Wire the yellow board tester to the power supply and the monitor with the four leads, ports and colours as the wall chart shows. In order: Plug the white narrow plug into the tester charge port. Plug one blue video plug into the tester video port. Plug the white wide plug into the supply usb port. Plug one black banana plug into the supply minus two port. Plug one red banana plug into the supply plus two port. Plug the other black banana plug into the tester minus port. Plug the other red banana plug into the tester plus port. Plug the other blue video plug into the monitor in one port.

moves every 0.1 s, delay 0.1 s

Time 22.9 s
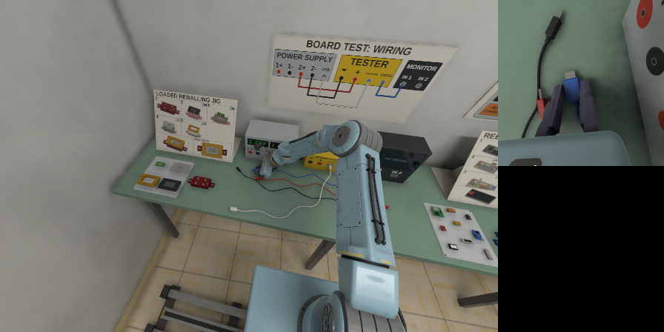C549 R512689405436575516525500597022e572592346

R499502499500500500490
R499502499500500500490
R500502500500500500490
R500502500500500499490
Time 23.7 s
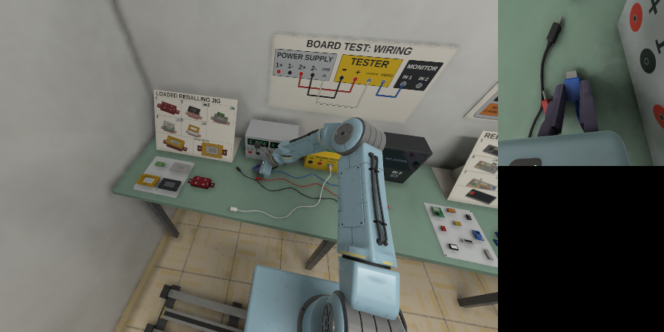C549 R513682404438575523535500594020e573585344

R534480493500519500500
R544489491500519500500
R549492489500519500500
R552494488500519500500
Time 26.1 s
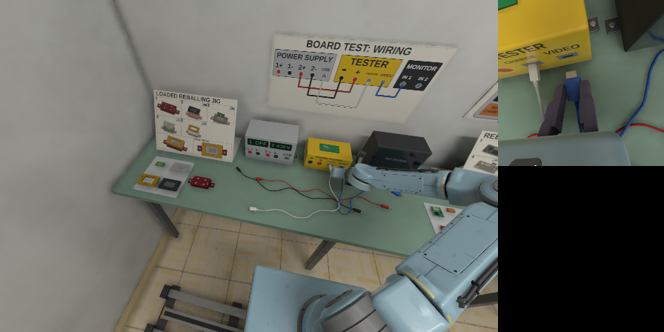C549 R611679388515575564597500477020e637591300

hold
hold
hold
hold
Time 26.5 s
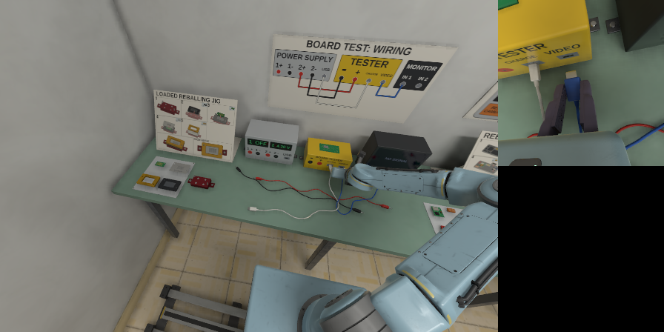C549 R611679388515575564597500477020e637591300

hold
R501500506
R502500512
R502501512
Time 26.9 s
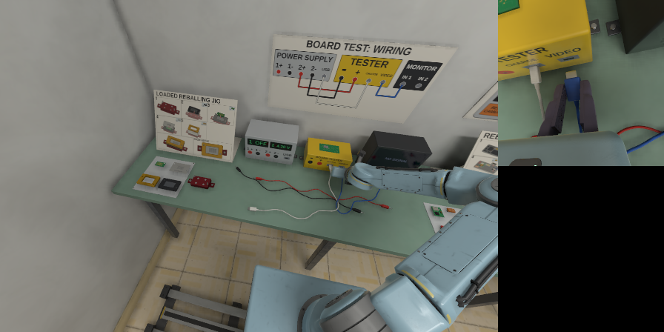C549 R611679390515575564597500477020e636591301

R503500510
R503500509e499505504
R502500509
R502500510
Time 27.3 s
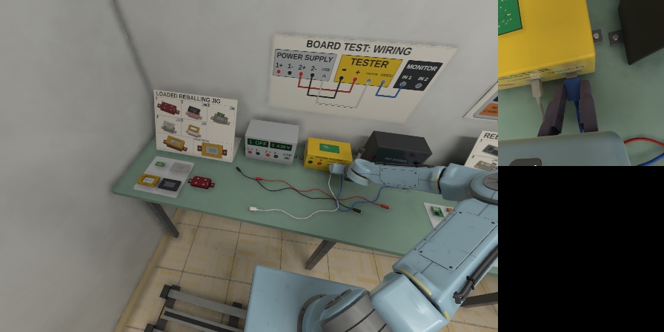C549 R612679394515575564597500477020e635592304

R503500512
R503500511
R502500507
R501500503
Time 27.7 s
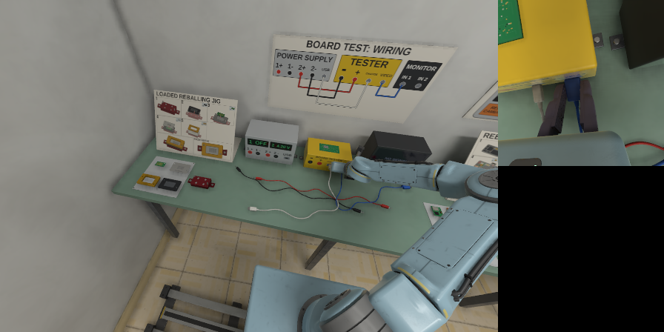C549 R612679395514576563597500477020e634591305

R500500500
R500500499
hold
hold
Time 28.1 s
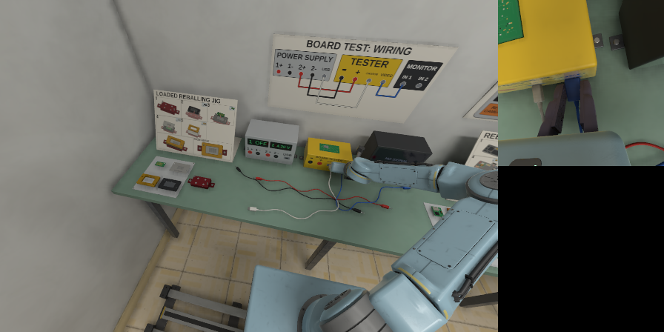C549 R612679395515575564597500477020e634592304

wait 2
R501500499500500500507
R501500500
R501500500500500500510
R502500500500500500508
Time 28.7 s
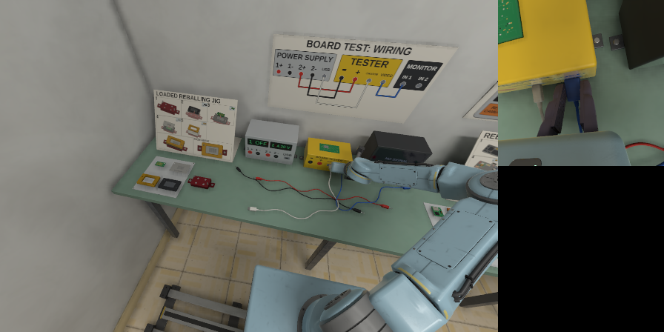C549 R612679395515575564597500477027e635592304

hold
hold
R499493496500499500500
R497481489500496500500
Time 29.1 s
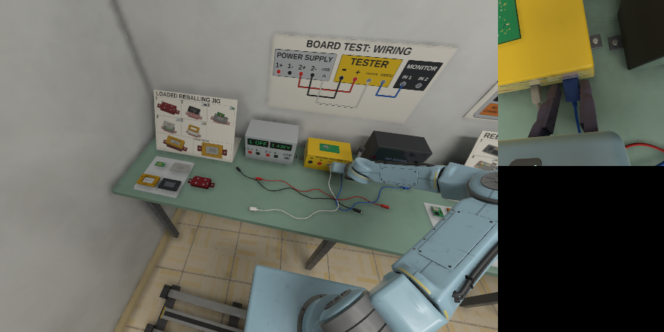C549 R613678394515575564598500478028e635591303

R490475483500492500500
R478478480500486500500
R468487481500482500500e501486487
R460495483500481500500e501495494
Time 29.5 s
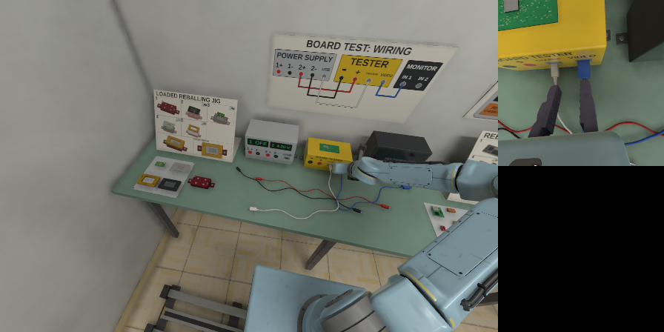C549 R604669386502575566600500497028e635581296

R457501485500481500500e500500500
R455502485500481500500
R454502483500481500500
R455502484500481500500
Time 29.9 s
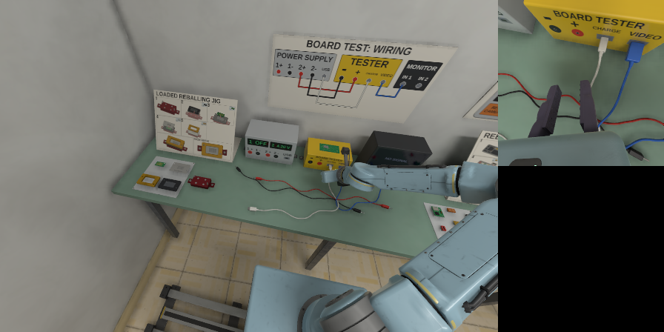C549 R584669379483575564597500525028e634581297

R455502484500480500500
R455503483500480500500
R454503482500481500500e496508512
R454503483500482500500e495509514
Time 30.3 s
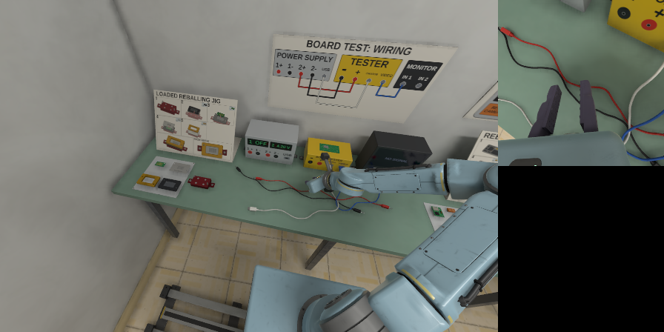C549 R564670372465575557585499553028e632582302

R454504483500481501500e490504518
R453504482499481500500e487504521
R454504481499481500500e486507522
R453505481500481500500e482505524
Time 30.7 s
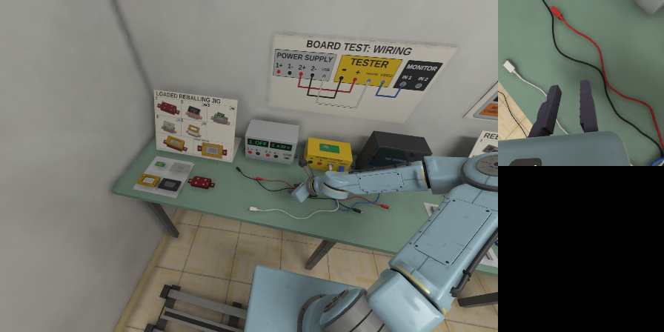C549 R544672364451575544567500575028e626584311

R452505481500481500500
R453505481500481500500
R455506481500481501500
R460510483500481501500
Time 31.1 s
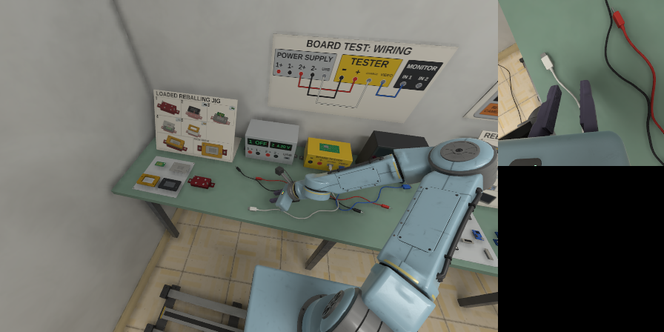C549 R523674356440574528542500591028e615585323

R471516487500481500500
R484524492500481500500
R493523496499485500500
R498512499
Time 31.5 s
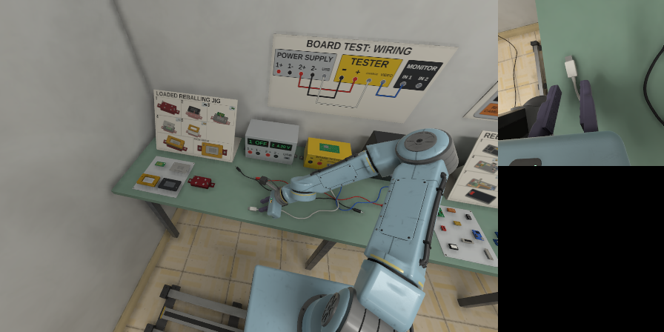C549 R514683352434574511517500599028e604587332

R500502500500498500500
R501500500
hold
R496501500500500500497
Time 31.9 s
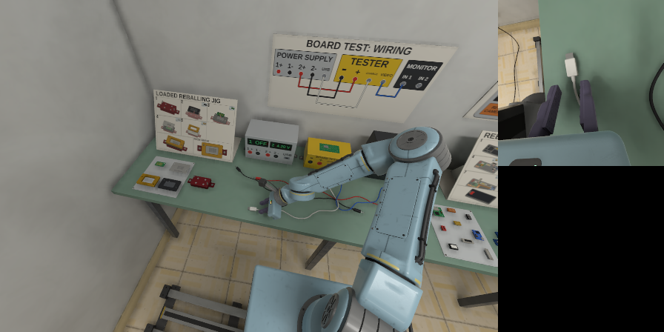C549 R514684352434574510515500599028e603587333

R488502501
R484504502500499499500
R486505502
R490506501
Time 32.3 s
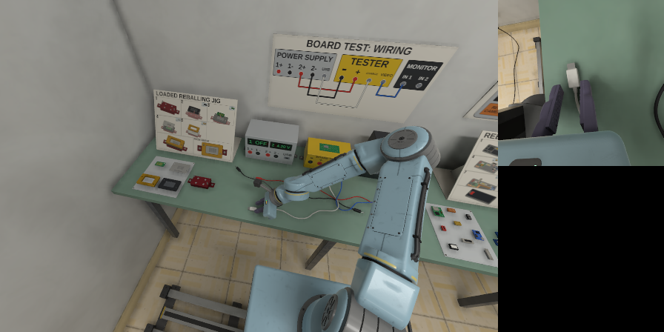C549 R509685353435575509514500599025e598589336

R493507501
R495507500500500500493
R498506498e504512502
R500503497
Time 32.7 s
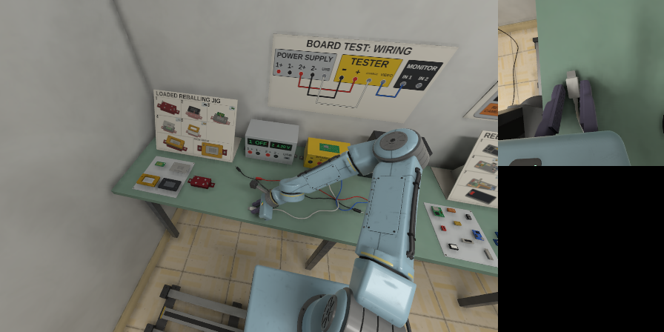C549 R507688352434575509514500599018e598593338

R500501498
hold
R500501500500500500482
hold
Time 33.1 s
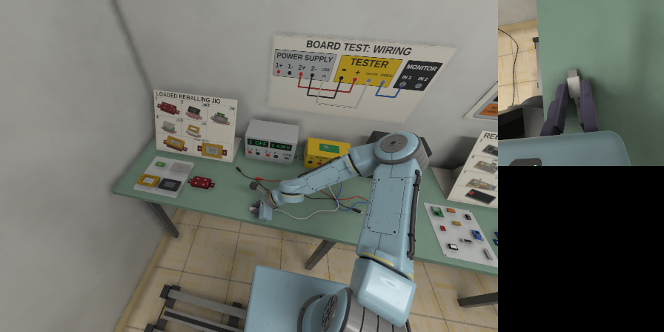C549 R507689352434575509514500599017e599594338

hold
hold
R500498501500501500500
R501484502500507500500
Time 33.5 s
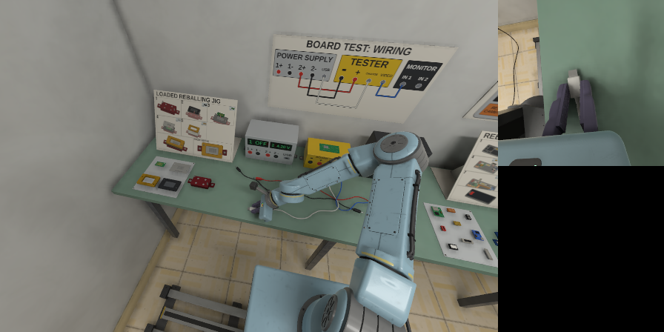C549 R507688352434575510515500599016e599594337

R502471504500514500500
R507472509500518500500
R511480514500518500500
R515488518501518501500
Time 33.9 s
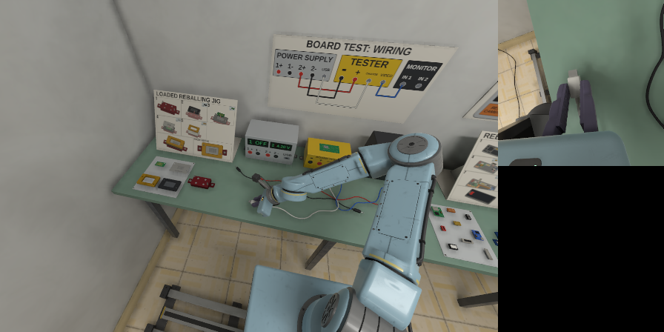C549 R509677356439575525538500592016e606592332

R517492521501519501500
R518494522500519500500
R518495521500519500500
R519496521500518500500
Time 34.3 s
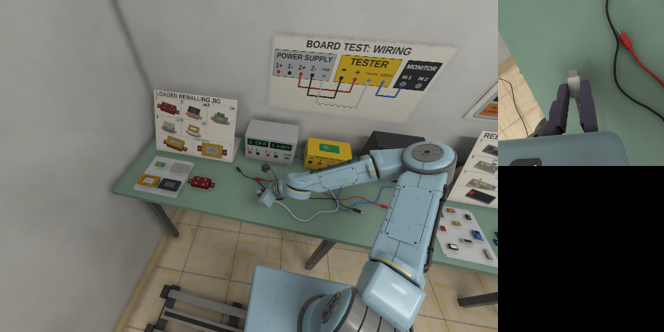C549 R517675365448575542563500578016e613596329

R519497521500518500500
R518498521500519500500
R519498521500519500500e503507499
R519498521501518500500e501507500
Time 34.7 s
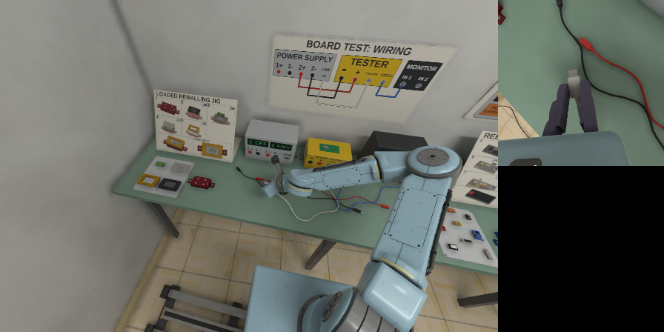C549 R526673374462575554582501557016e615598328

R518499520501518499500e499504502
R518500520500519499500
R518501519500519500500
R519502519500518500500
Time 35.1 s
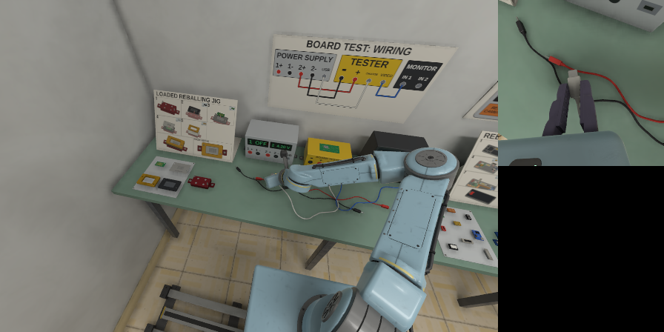C549 R534673383479575563595500532016e614600329

R519503519500518500500e494504505
R518502519500519500500e493504506
R518503519500519500500e491503507
R517504520500519500500e490503508
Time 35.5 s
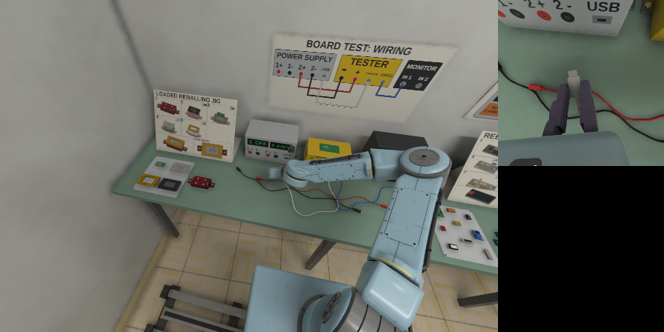C549 R542674392497575566600500504016e612601331

R516506522500518500500e489505509
R513508523500516500500e486509511
R510509523500514500500e486510511
R505506514500509500500
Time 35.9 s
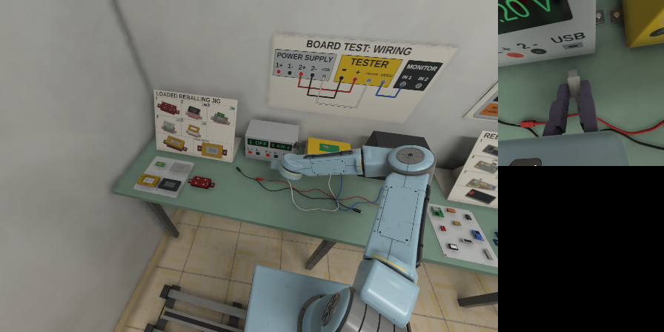C549 R548678402514575565598500479016e606604336

R501502504
hold
R500500500
R500500501
R501500505
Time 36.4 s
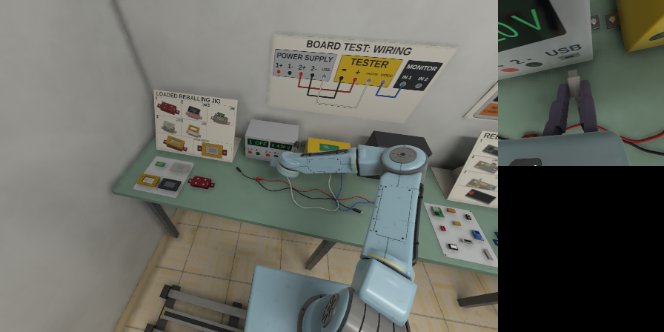C549 R548678403515575564597500476016e605605336

R502500510
R502500511
R502500509
R502500508
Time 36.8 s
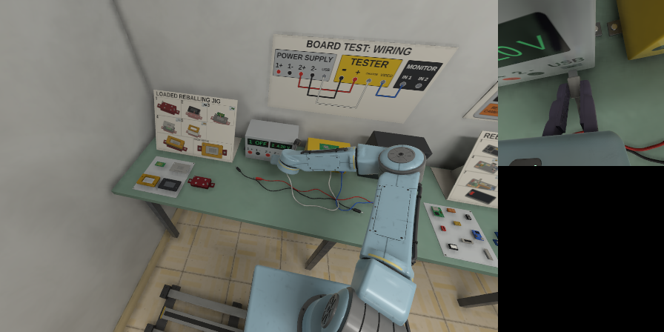C549 R549679407515575564597500477016e605605337

R502500508
R502500510e500506501
R503500512
R503500511
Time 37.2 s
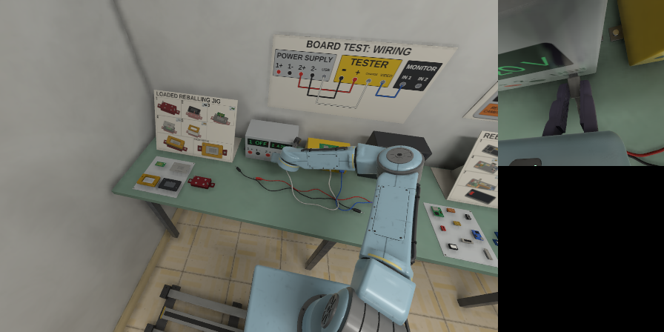C549 R550679410515576564597500477016e604607337

R502500506
R501500503
R500500499
R500500498
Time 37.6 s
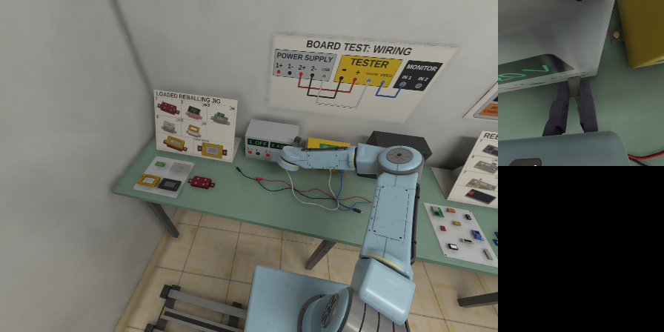C549 R550679409515575564597500477016e604606337

hold
hold
R501499499500500500500
R501499499500500500510
R502499499500500500508
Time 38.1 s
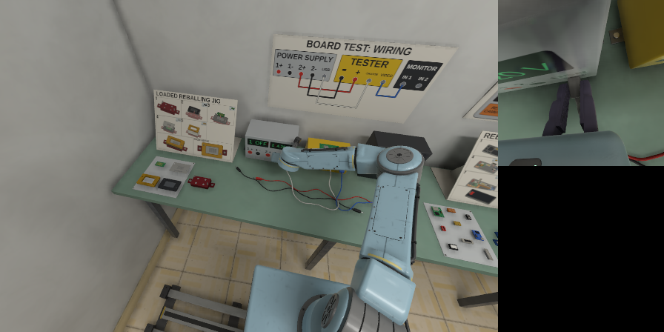C549 R550679410515575565597500477018e605606337

R501498499
R499489493500499500500
R496479486500497500500e506484493
R487476484500492500500e503483494
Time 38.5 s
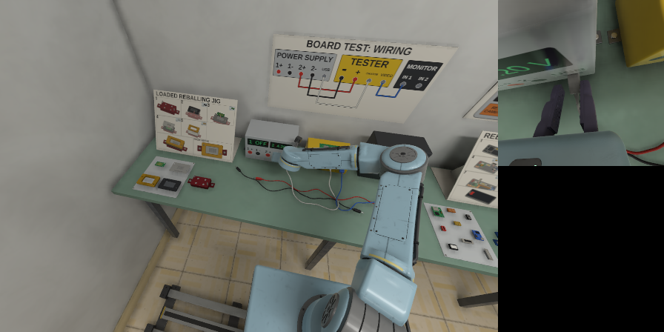C549 R549673406514575565598500479024e606602335

R475482487500488500500e498487498
R466490492500484500500e493495503
R462499496500483500497e490503507
R458503497500482500500e486507510
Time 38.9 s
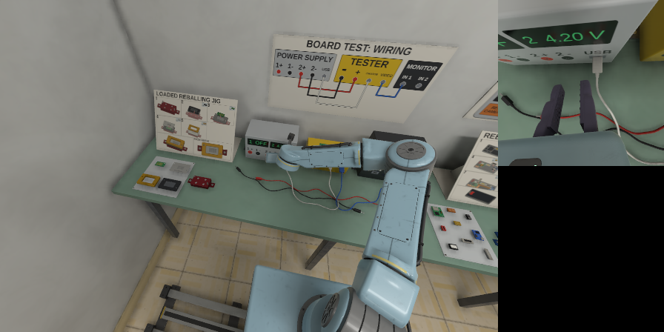C549 R536669402499575567600500501022e604599336

R457504497501483500500e486508510
R458505497501483500500e485509510
R458506497500483500500e484509510
R457506497500483500500e481510511
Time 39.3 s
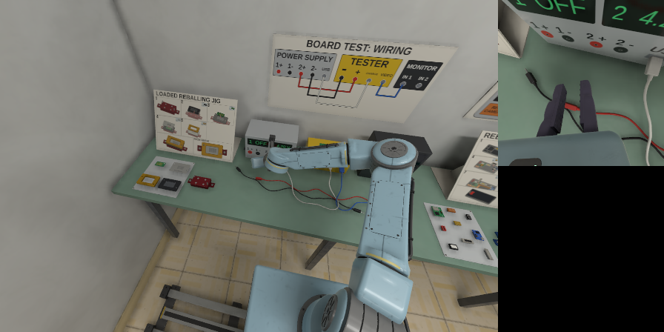C549 R517671401482574565596500527021e597603341

R455508496500482500500e480511511
R459511496500482500500e481513510
R463515497500483501500
R475523498500485501500
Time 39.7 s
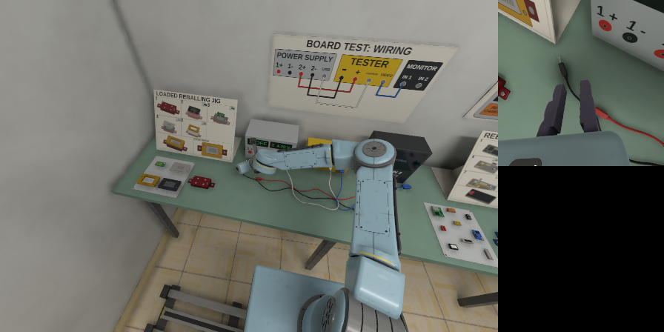C549 R499676400466574558586500552021e588608345

R487527498500488500500
R497519499500493500500
R499506500
hold
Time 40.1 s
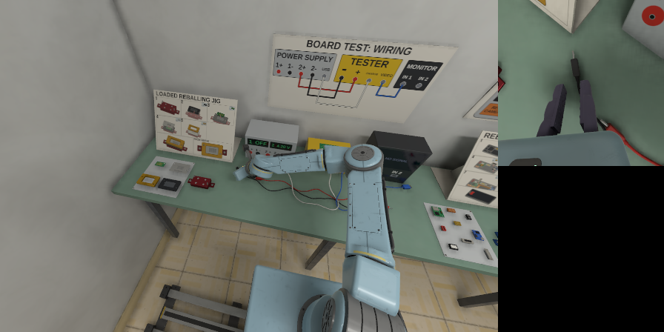C549 R495683399459574553579500561021e587613346

hold
R496502506e498506501
R492505512500499500497e490509504
R491507513e489507504
